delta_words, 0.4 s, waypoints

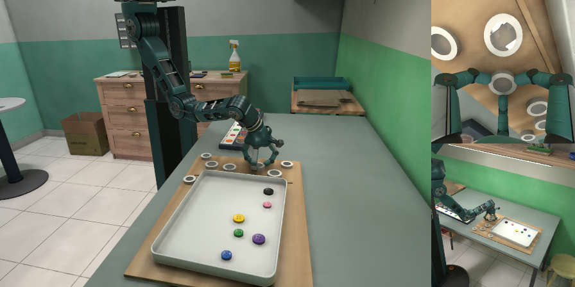R 132 492 885, 0 100 0, -98 0 -20, 43, tips 0 -31 137, 26 15 136, -25 14 136. Base. Camera 509, -2 41 91, 100 4 0

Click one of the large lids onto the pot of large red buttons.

R right 0 close 15t500506496i492495497m507496497
